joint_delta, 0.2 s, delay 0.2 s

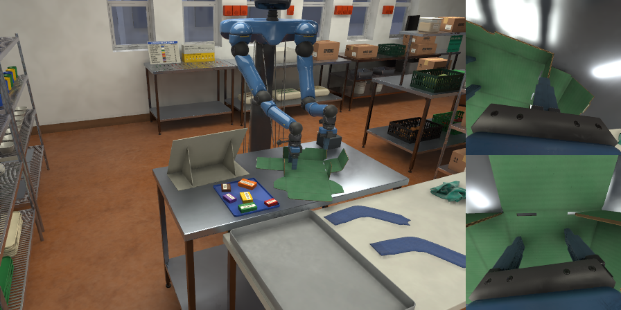R joints -25 39 39 0 -79 -59, 587 20 15, 0 0 -100, -99 10 0, 82. L joints 1 21 85 0 -106 -7, 558 227 100, 0 0 -100, 10 99 0, 0. Torso joints 808. Base. Camera 2341 -630 927, -89 15 -42, 16 99 2

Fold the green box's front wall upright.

R499507462498529500502 L496543412505547508501 T499 B500500500
